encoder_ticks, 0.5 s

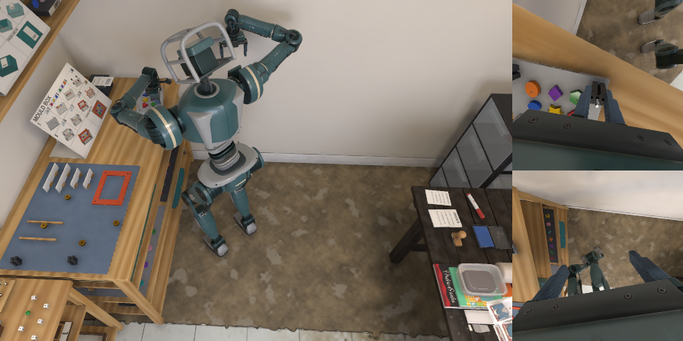R joints 147 80 -125 121 -71 103 -117, 331 -357 287, 1 1 -100, -39 -92 -1, 110. L joints 71 13 -80 71 -110 89 -63, 523 38 47, 1 1 -100, -87 50 0, 23. Torso joints 389. Base. Camera -931 537 1402, 45 -37 -81, -64 -77 0
3722,2962,628,3428,1237,3224,722,110,2852,2191,1141,2853,795,3064,1330,23,389,0,0,2048

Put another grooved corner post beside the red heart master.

3722,2962,628,3429,1237,3224,722,110,2862,2194,1145,2862,801,3075,1334,38,390,0,0,2048
